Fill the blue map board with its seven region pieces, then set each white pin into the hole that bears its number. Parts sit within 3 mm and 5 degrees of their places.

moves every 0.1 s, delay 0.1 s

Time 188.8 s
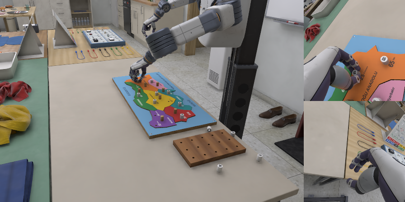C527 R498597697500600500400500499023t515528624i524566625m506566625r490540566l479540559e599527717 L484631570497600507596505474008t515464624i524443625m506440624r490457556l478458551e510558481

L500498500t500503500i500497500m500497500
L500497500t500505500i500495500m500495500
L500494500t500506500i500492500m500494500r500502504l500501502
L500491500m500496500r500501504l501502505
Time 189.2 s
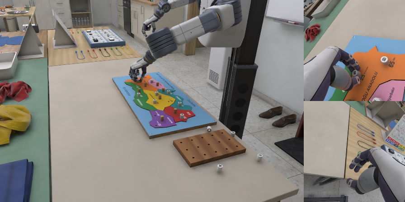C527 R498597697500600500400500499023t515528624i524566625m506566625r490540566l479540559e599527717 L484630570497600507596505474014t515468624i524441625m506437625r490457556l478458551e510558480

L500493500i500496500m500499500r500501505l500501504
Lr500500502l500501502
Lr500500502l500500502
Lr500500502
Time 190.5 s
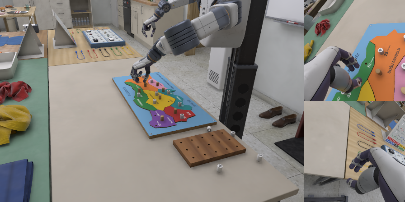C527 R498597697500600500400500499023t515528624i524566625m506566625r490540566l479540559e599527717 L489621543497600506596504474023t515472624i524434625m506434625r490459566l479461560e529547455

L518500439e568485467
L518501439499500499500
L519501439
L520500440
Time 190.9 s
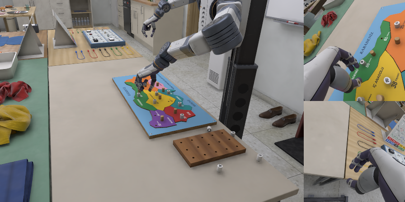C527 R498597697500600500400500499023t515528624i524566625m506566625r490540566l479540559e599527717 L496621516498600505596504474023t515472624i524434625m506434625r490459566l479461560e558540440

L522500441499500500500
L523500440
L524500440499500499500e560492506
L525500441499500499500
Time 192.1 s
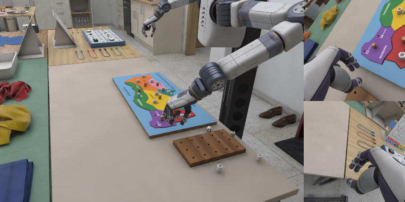C527 R498597697500600500400500499023t515528624i524566625m506566625r490540566l479540559e599527717 L527621443499600502597501474023t515472624i524434625m506434625r490459566l479461560e619532445

L534500447
L536500448499500499500
L537500448499500499500
L537500450
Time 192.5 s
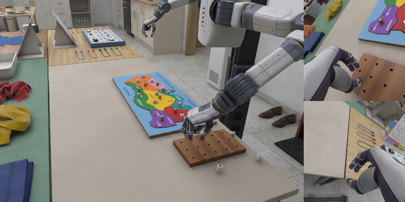C527 R498597697500600500400500499023t515528624i524566625m506566625r490540566l479540559e599527717 L541621420499600501597501474023t515472624i524434625m506434625r490459566l479461560e626539449

L533503457499500499500
L522510471
L511511483
L504506494
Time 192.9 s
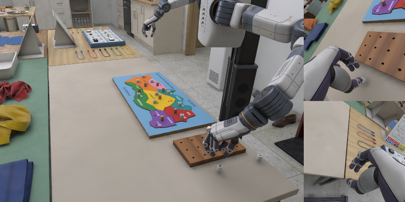C527 R498597697500600500400500499023t515528624i524566625m506566625r490540566l479540559e599527717 L554623402500600501596501474023t515472624i524434625m506434625r490459566l479461560e625544449

L501501499
hold
hold
L499510500
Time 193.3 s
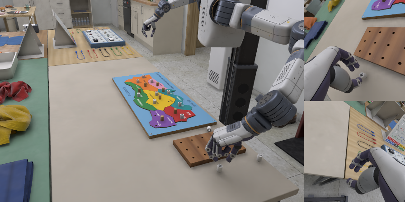C527 R498597697500600500400500499023t515528624i524566625m506566625r490540566l479540559e599527717 L556625400500600500596500474023t515472624i524434625m506434625r490459566l479461560e624545449

L499520499499500500500t500495500i500504500m500504500
L499522499
L499518500i500504500m500504500
L500510500t500496500i500504500m500504500
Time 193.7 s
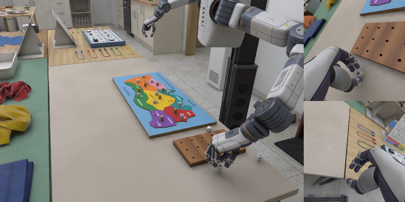C527 R497597697500600500400500499023t515528624i524566625m506566625r490540566l479540559e599527717 L555631400500600500596500474017t515469624i524437625m506437625r490459566l479461560e622549448

Lt501500500i499500500m501500500
Lt501495499i499502500m500502500r500500499l500500499
Lt501490497i499504498m500504498r500500497l501500497
Lt501487496i500506498m499506498
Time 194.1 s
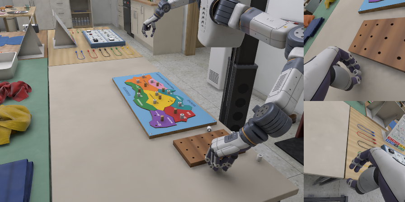C527 R498597697500600500400500499023t515528624i524566625m506566625r490540566l479540559e599527717 L555634400500600499596500474013t515466624i523439625m506439625r490459566l478461560e622550448

Lt501489497i500506498r500500497
L500498500r500500497l501500497
L500487500i499507498
L499475502i498507498r500500497
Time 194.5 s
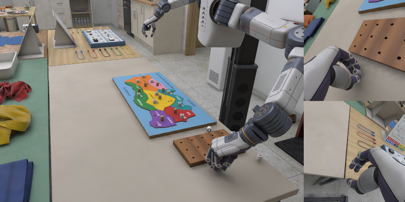C527 R498597697500600500400500499023t515528624i524566625m506566625r490540566l479540559e599527717 L555633400500600499596500474008t515463624i524439625m506442624r490460562l479461556e622550448

L494469511r500500497l500500498
L487470521
L478481534r500499497l500499498
L471494545501500501500
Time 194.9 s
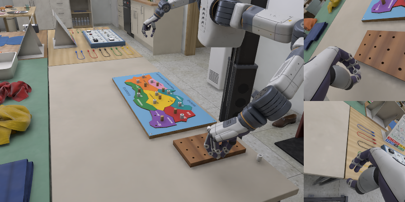C527 R498597697500600500400500499023t515528624i524566625m506566625r490540566l479540559e599527717 L553622404500600499596500474008t515463624i524439625m505442624r491460559l479461553e626543450

L469500550e503485501
L468500550r499499499l500499499
L468500550500500501500
L468500550500500502500
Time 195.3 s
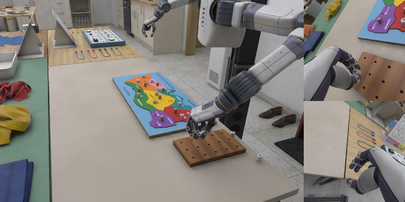C527 R498597697500600500400500499023t515528624i524566625m506566625r490540566l479540559e599527717 L540620425500600500596500474008t515463624i524439625m505442624r490459557l479460552e627536450

L468500551m501503499r500499499l500499499
L469500549501500501500
L471500546501500501500
L472500544
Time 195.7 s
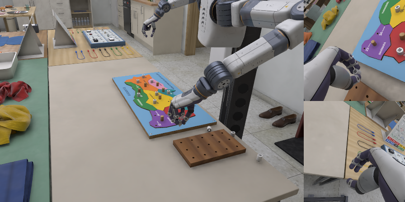C527 R498597697500600500400500499023t515528624i524566625m506566625r490540566l479540559e599527717 L527620447498600500596502474008t515463624i524439625m506442625r490458556l478458551e619528445

L474500542501500501500t500495498i499506498m500501499r500499500e472499489
L476500540e481517492
L477499536500500502500
L478502535i499505499
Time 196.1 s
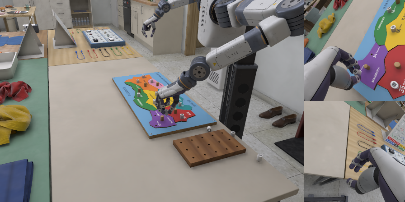C527 R497597697500600500400500499023t515528624i524566625m506566625r490540566l479540559e599528717 L516620466497600501596503473009t515464624i524440625m506441624r490457556l478458551e606527440

L477505535
L483512525501499501500
L493518511
L500515502500500500500t501493498
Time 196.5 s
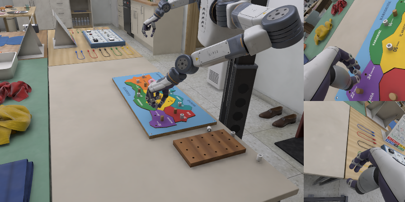C527 R497597697500600500400500499023t515528624i524566625m506566625r490540566l479540559e599528717 L507623480495600501596505473009t515464624i524440625m506441624r490457556l478458551e596535438

Li499506498
Lt502492498m500502500
L500500500
Lm500503499
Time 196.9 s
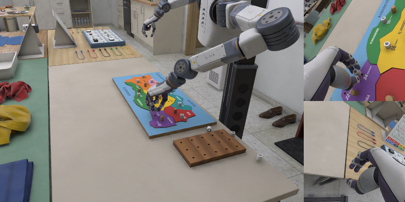C527 R498597697500600500400500499023t515528624i524566625m506566625r490540566l479540559e599528717 L507626480495600501596505473008t515464624i524440625m506441624r490457556l478458551e593536437

L499503499502500500500
L499506498505500501500t502491497
L499507498504500501500i498507498
L500506499
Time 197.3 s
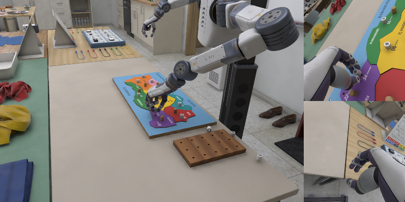C527 R498597697500600500400500499023t515528624i524566625m506566625r490540566l479540559e599528717 L506628480495600504596506473008t515464624i524440625m506441624r490457556l478458551e592536437

L500506500i498507497
L500507500t501490497
L499505500
L500503500
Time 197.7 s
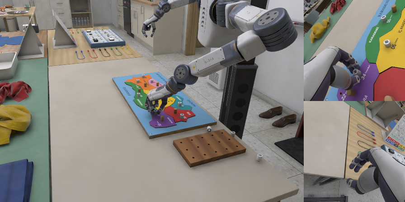C527 R498597697500600500400500499023t515528624i524566625m506566625r490540566l479540559e599528717 L506630480494600506596507474008t515464624i523440625m506442624r490457556l478458551e591537437

hold
hold
L500499500t502492497i499506498
Lt501497499i500503499m500501500
